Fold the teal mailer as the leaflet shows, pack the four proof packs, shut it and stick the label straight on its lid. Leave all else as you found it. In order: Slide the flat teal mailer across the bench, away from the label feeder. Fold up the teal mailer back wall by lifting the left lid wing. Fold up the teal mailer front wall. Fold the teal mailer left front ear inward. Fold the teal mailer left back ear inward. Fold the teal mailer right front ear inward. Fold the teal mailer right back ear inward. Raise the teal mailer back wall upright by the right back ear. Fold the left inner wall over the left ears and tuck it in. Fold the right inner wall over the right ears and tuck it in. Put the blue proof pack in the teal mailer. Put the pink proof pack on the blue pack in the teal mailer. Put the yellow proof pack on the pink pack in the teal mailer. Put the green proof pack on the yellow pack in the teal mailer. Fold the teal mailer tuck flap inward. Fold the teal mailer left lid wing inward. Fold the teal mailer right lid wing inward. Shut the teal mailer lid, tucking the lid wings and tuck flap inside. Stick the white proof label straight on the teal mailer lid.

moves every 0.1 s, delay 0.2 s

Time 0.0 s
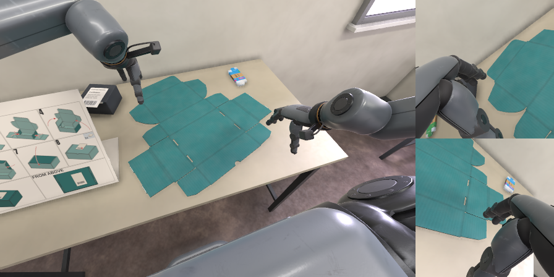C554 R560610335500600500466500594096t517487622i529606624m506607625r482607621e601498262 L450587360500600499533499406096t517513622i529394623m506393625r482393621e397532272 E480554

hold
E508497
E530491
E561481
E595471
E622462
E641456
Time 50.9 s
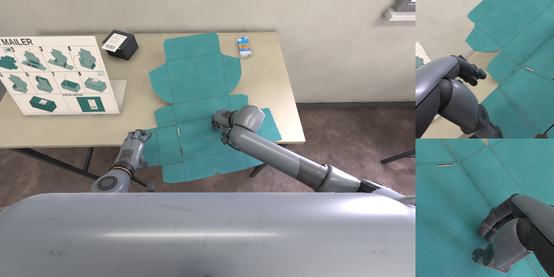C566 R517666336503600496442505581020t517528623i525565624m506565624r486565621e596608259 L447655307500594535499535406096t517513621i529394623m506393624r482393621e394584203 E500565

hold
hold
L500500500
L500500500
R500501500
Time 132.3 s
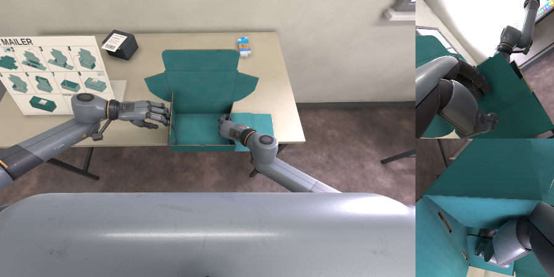C566 R524662342504559581401492511000t516536623i524549625m506550623r487550620e601607241 L461641328554584504416554493028t518472622i526428624m506426623r485423621e384582253 E500565

L517510507500503505500m500492502
L513512508500501505500i501493501
Ri499485493m500494496r500495497 L510514509500500505500m500494501
L508515508500500506500i500499500
L506512505500500509500m500497501
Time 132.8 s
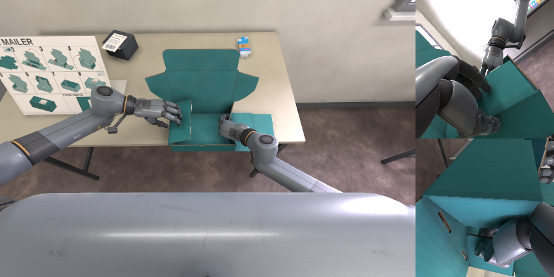C566 R524662342504559581401492511000t516536623i524549625m506550623r487550620e601607241 L470646332547588501412547498043t517483624i526423625m506423624r485423621e387585263 E500565

L504509500500499512500i500501500
L504508497499499514500m500500501
L504509497499500513500m500501501
L502507499500500510500t500499499m500502500
L501506500500500507500m500503500
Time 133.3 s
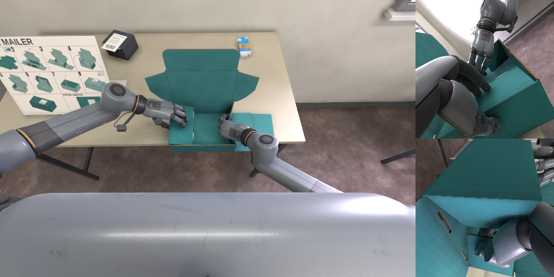C566 R524662343504559581401492511000t516536623i524550625m506550623r487550620e602607241 L472652333528596501404528498047t517484624i526423625m506419625r485423621e388582269 E500565

L500506500500500505500
L499506500499500504500t500498500m500503500
L499504500499500503500m500503499
Lm500503499
Lm500503499
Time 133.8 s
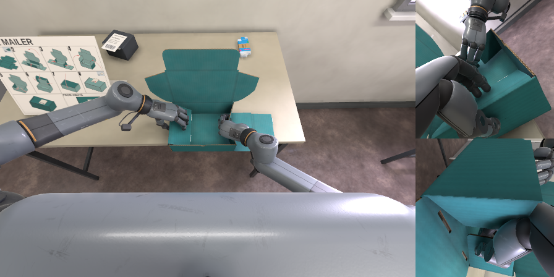C566 R524662342504559581401492511000t516536623i524550625m506550623r487550620e601607241 L472655332518598500402518498045t517483623i526423625m506421625r485423621e389579273 E500565

hold
L500502500m500504500
L501506500500500504500
L503510500500500507500
L503511503501500507500
Rt505526489i499485494r500494497 L502510506503500506500
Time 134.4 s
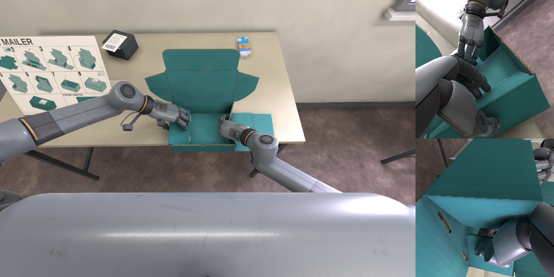C566 R524662343504559581401492511000t516536623i524550625m506550623r487550620e601607241 L472656332513599501401513498044t517483623i526423625m506424625r485423621e389578274 E500565

L501509508504500505500
L501509508504500505500
L501509508503499505500t500497501
L501509507503500504500
L501506505502500503500m500501499
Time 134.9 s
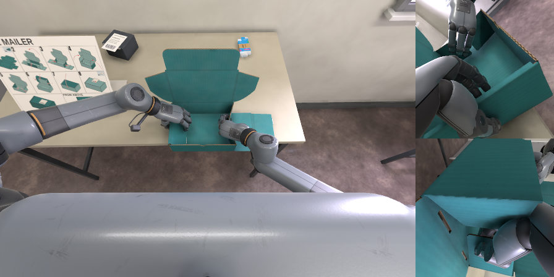C566 R524662343504559581401492511000t517536623i524550625m506550623r487550620e601607241 L473661336503600506400503498045t517485623i526423625m506424625r485423621e392578279 E500565

hold
hold
Lt499496499m500499500
Lt500490498i500504499m500501500r500503500
L499502500500500502500t502475494i499513497m500506499r501506500
L499504500500500503500t504462488i498521495m500511498
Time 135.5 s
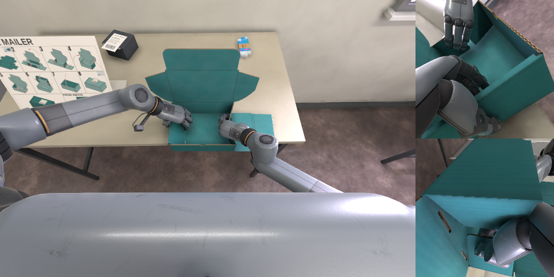C566 R524662343504559581401492511000t517536623i524550625m506550623r487550620e601607241 L473663337499600508400499498045t517484624i526423625m506424624r485423621e393578281 E500565

L500505500500500502500t504460486i498521495m500512497
L502505500t504465486i499519495m500509498
L500506499t505466486i498519494m500509498r500505500
L499507499i498519494
L498507499
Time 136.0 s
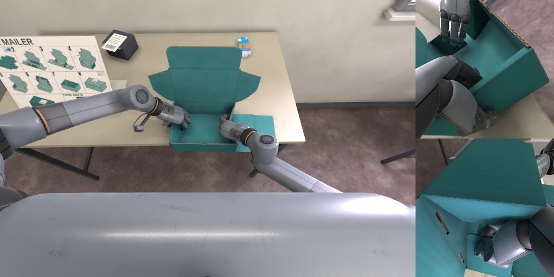C566 R525662343505559581401492512000t517535623i524550625m506550623r487549620e601607241 L471664337496600509400496497022t516471622i525433623m506432623r485429621e393577282 E500565

L497506499r501507498
L497505498m500506498
L497505498t505470487i499518494m500509497r500506498
L497504498i499517494m500509498
L498503498t505475489i499516494r500504499
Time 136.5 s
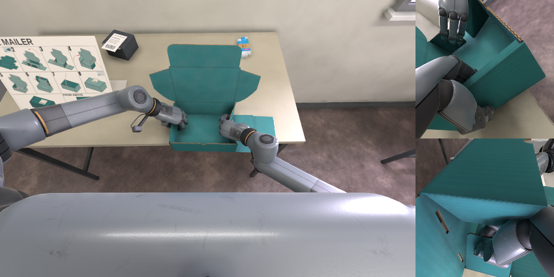C566 R525663343505560580401492512000t518535623i524550625m506549623r487549620e602606242 L469665337496600509400497497006t516462620i525440622m506438622r486437620e393578281 E500565

L496504499i499518494m500508498
L494504499t505475489i499518493m500509497
Rt502527489i499486494 Lt506474488i498520492m500510496r500505499
L496505499
hold
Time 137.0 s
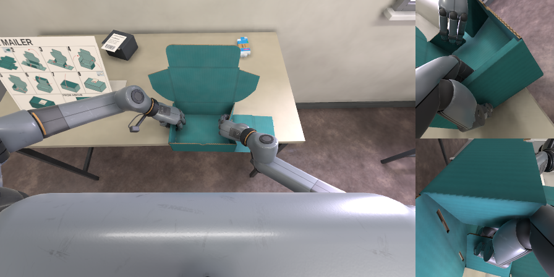C566 R524662343505560580401492512000t518535623i524550625m506550623r487549620e602606242 L467665337497600509400497498003t516460620i525441623m506439623r486438620e392578280 E500565

Lm500511496r500506498
hold
hold
L497505498506500498500t504480492i499514495m500509496
L498504497512501496500t504488496i499510497m500507497r500504498
L498503497515501494500t503492498i500507498m500506497
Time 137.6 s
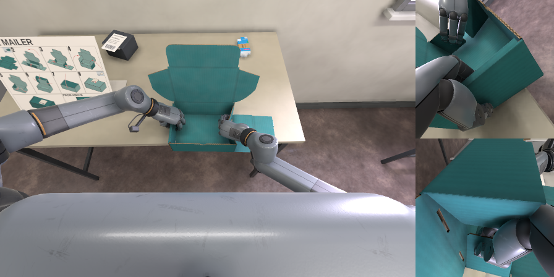C566 R524662342505560580401492512000t517535623i524550625m506550623r487549620e602606242 L468665337497600509400497498003t516460621i525441623m506439623r486438621e391578280 E500565

L498503497516501494500t503494499i500505499m500505498r500503499
L499504497517501497500t502495499r500501500
L499504498518500499500t502495499m500503498
L499504498518500500500i500505499m500505498
L499505498517500500500i500504499m500504498
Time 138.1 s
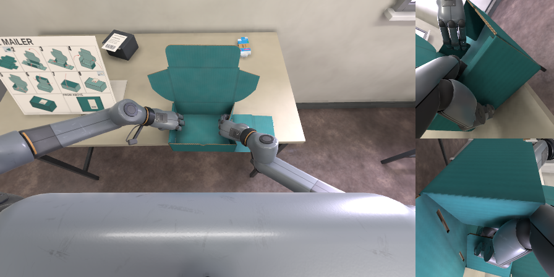C566 R525662342505559581401492511000t517535623i524550625m506550623r487549620e602607242 L468665337506594534400506500005t517462622i525441624m506440623r486439620e387581269 E500565

Rr500494496 L499506499512500501500t501495499
L499508499506500501500t500495499i500503499m500503499
L498510500
Lt501492498m500501501
Rm500495497r500496497 L498509500i500503499
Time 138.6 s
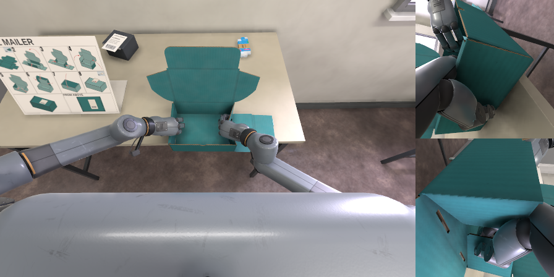C565 R524662343504558581401492511000t517535623i524550625m506550623r487549619e601607241 L468665337505584554400506501006t517464623i525442624m506441623r486439620e386585260 E500565

hold
Rt502521492i499490496m500496498r500497498 Lt501495498
R498502501500498501500t500507498i500496499m500498499r500498500 L499508500t500498500i500501500m500501500
R497503501499497501500t500499500i500501500m500501500r500500501 L499507500502501500500t500501500i500499500m500500499r500499500
R497504501498496500500t500499500i500501500m500501500r500501500 Lt500501500m500499499
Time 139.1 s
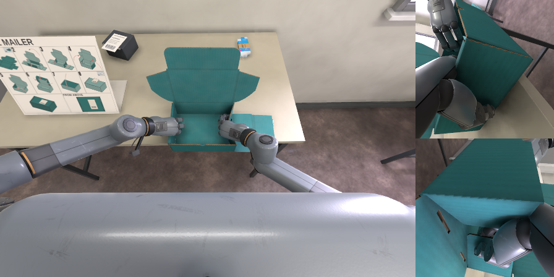C565 R524662343504559581401492511000t517536623i524550625m506550623r487549619e601607241 L468665337505584554400505501006t517463623i525442624m506440624r486439620e386584261 E500565

R498505501497496500500t500499500i500502500m500502500r500502500 L500506500501500500500t500502500i500498500m500498500r500498500
R499505501497496501500t500498500i500502500m500503500r500503500 L500505499t500503500i500497500m500497500r500497500
R499505500497497501500t501495500i501507500m500507501r499508501 L500504499t500507500i501494500m500494500r499494500
R501503500497497499500t501489499i502518500m500513501r499512501 Lt500513500i501488500m500489500r499489500
R503501500496498498500t501483499i502520500m500515501r499516501 Lt500517501i502484501m500484501r499485501
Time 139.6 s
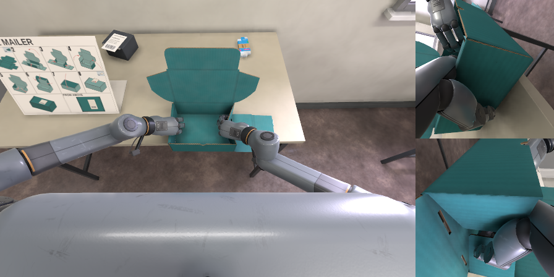C566 R523663342499563578401491506004t516532624i524553625m506552623r487551619e605603248 L468666337505585552400505500011t517466623i525439624m506438624r486437620e386584262 E500565

R504500500496499498500t500484499i501513500m500514501r499511501 Lt500519501i502482501m500482501r498483501
R505497499496499498500t500488500r499510501 Lt500519500i502482500m500481500r498481500
R504489493498499498500t500498500 Lt500518500i502484500m500484500r499484500
R503480487t500504501
R502476483t500507501
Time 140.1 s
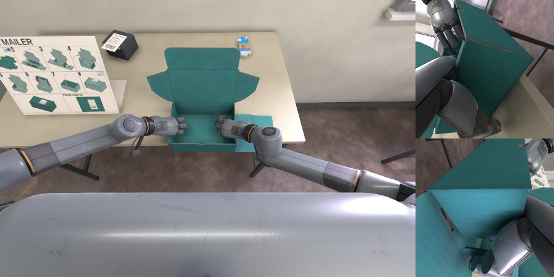C566 R525663341498569573400494503041t517514623i526572625m506571624r485569621e611595257 L468665337505585553400505500056t517489624i527417625m506416625r484416621e386584261 E500565

R503476484t500507500
R504476485
R505475485
R506474485499500500500
R506475486
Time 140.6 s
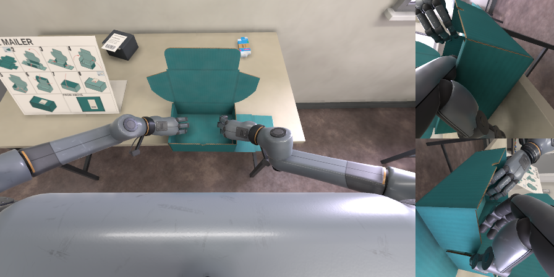C566 R527651333499569572400495503035t517520623i526572625m506572625r485572621e619585256 L468665337505585553400506500078t517501624i528406625m506406625r483406621e386584261 E500565

R503484492
hold
hold
hold
hold
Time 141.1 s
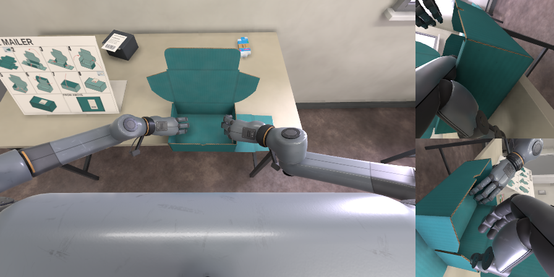C566 R529641328499570572400495503035t517521623i526572625m506572625r485572621e624575254 L468665337505585553400506500078t517501624i528406625m506406625r483406621e386584261 E500565

R500500500
R503501497498502503500t499494500i501506499m500506500r499506500 L500504499500500501500
R509502493494504510500t499489500i501511499m500512500r499512500 L501503499497500501500
R514503490491505514500t500484500i502516500m500516500r499514500 L501503499495501502500
R515503488490505515500t500482500i502517500m500518500r498517500 L502502499494501502500
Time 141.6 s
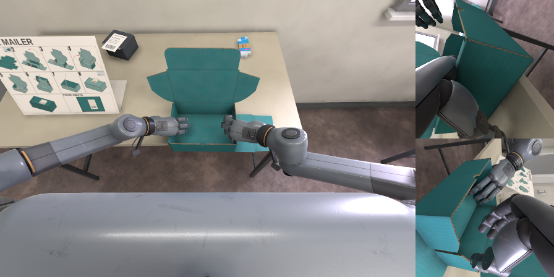C566 R529642327498570571400494504037t517520623i526573625m506573625r485573621e624576253 L468666337504585552400505500078t517501624i528406625m506406625r483406621e386583262 E500565

R515503488490505515500t500482500i502518500m500518500r499516500 L502500499494500502500
R516504488490505515500t500482499i502517499m500518500r499515500 L501499500494499502500
R515504488490505515500m500513500r499513499 L500499501494500502500
R515504488490506515500t500493499i501505499 L500499500493500501500
R515504488490506515500 L501500500493500501500
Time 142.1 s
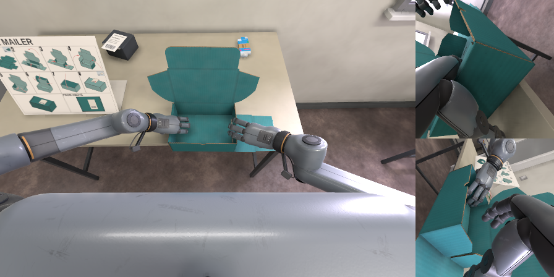C566 R536643320483580558406469516090t516494623i529601625m506600625r483598622e623579232 L469666336502591542400502500078t517501624i528406625m506406625r483406621e387579269 E500565

R515504488490505515500r500502500 L501499500494500502500
R515504488490505515500 L501499500493500502500
R515505488490505515500 L501499500493500502500
R515505488490505515500 L501499501493500502500
R515505488490505515500 L502499500493500502500
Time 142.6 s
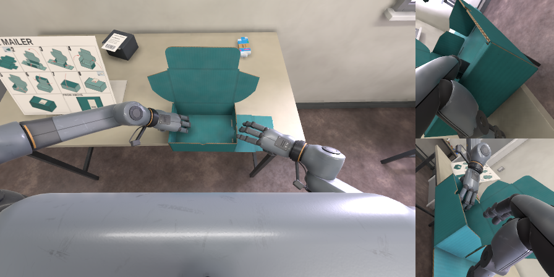C566 R544645313465582545421448532096t516487622i529606624m506607625r482607621e620580218 L469666336499595530400499500078t517501624i528406625m506406625r483406621e388577274 E500565

R515508488492506512500 L501500500494500501500
R514515488497508506500 L500502501495500500500
R513519488501510502500 L500504501496500500500
R513521487502510501500 L500504500496500500500
R513521488502510502500 L500504500496500500500
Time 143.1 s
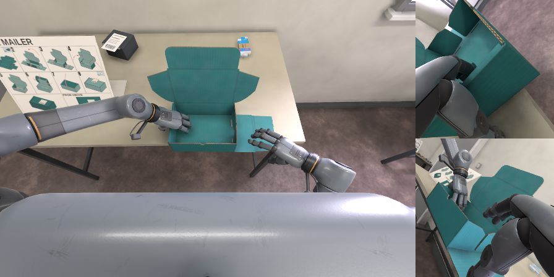C566 R552650306451578538438438548096t516487622i529606624m506607625r482607621e616581210 L469666335496598519400496501078t517501624i528406625m506406625r483406621e390576278 E500565

R513521489502510502500 L500505500496500500500
R513521489502509501500 L500507500496500501500
R513520489502509501500 L500508500496500501500
R514520489502510502500 L499509500496500502500
R514521489502510502500 L499510500496500502500i500498500
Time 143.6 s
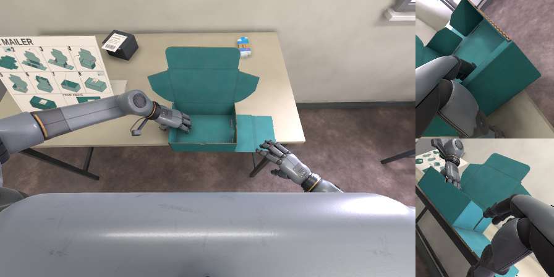C566 R560661300456575550450434556096t516487622i529606624m506607625r482607621e605587199 L470667336498599512400498501078t517501624i528407625m506406625r483406621e392578280 E500565

R513521490502510502500 L499512499496500502500
R513521490501510501500 L499513499497500503500i500497500
R510516492501507501500 L499513499497500503500
R505508497
R502502501500501500500 L499512498500500504500i500496500
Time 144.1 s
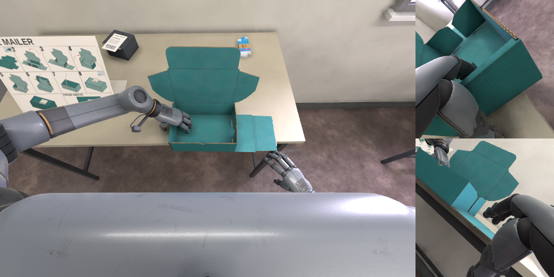C565 R567672294464571560463430561096t516487622i529606624m506607625r482607621e594592193 L470667337499600505400499501077t517501624i528408625m506406625r483406621e394580282 E500565

L499512498
Li500495500
hold
Li501495499
Li501494499
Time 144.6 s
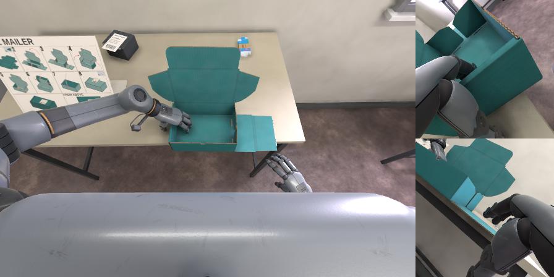C565 R569673293466571562465429562096t516487622i529606624m506607625r482607621e592593193 L470668337500600503400500501077t517501624i528408625m506406624r483406621e395580282 E500565

R501500501
hold
R500500501
Li501493499
R500503502
R498516505505501503500
R495530508511502506500 Li501493499
R494537510513502507500
R494536512512502507500 Li501492499m500501501
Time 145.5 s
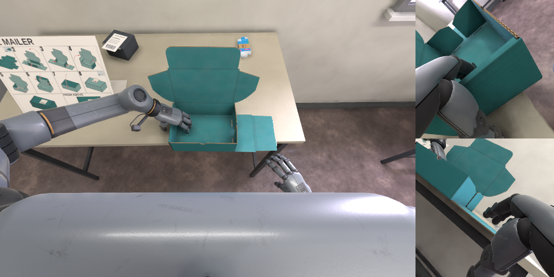C565 R569676294465568564467427560096t516487622i529606624m506607625r482607621e591596195 L470668337500600503400500501078t517501624i528407625m506405624r483406621e395580282 E500565

R494522518509501506500
R494509523507500504500
R495502526506500502500
R494500526505500502500 Li500504501
R496492518505500503500 Li499506501
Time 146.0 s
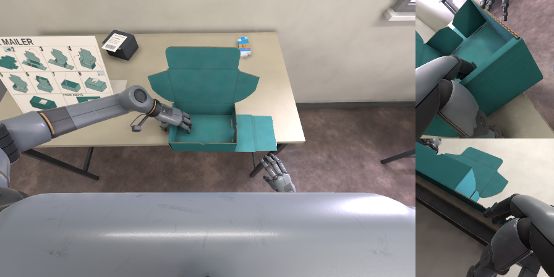C565 R565688302460549578478413543096t516487622i529606624m506607625r482607621e582612214 L470668337500600504400500501080t517501624i528400624m506408623r483406621e394580282 E500565

R497484510505500503500 Li499507501m500497503
R499481506506500503500 Li499508501
R499481506506500503500m500500499 Li499508501m500496503
R499484510503498502500 Lm500495503
R499487514501496501500 Li499506501m500494502
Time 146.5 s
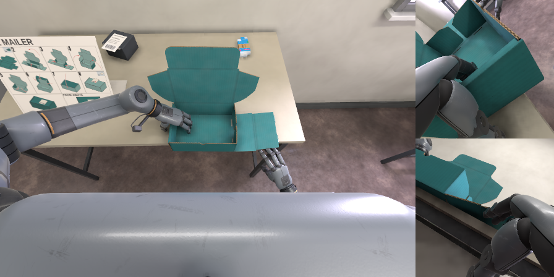C565 R563683310457538582482407534096t516487622i529606624m506607625r482607621e581615220 L470668337500600504400500501078t517501624i528403624m506409624r483406621e394580282 E500565

R499489516500496500500m500502499
R499491515500496500500i500502499 Lm500494502
R499494510m500501500 Lm500493501
Ri500504499m500500501 Li500504500
Lm500492501
